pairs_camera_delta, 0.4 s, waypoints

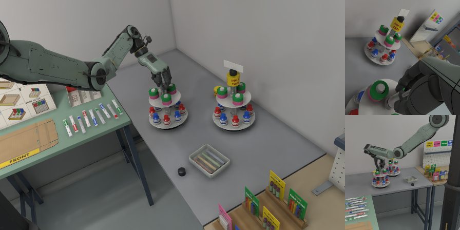R -48 -141 1282, 14 77 62, 77 31 -56, 16, tips 18 38 149, 31 73 150, 7 73 149, -13 52 67. Base. Camera 893, -14 -77 -62

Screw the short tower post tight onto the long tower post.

position x=+1 y=+1 z=+0 rotation rx=-0.8 ry=-4.2 rz=-3.2 grip=+2 thumb thumb_x=+0 thumb_y=-1 thumb_z=+0 index index_x=+0 index_y=+1 index_z=+0 middle middle_x=+0 middle_y=+1 middle_z=+0 ring ring_x=+0 ring_y=+0 ring_z=+0
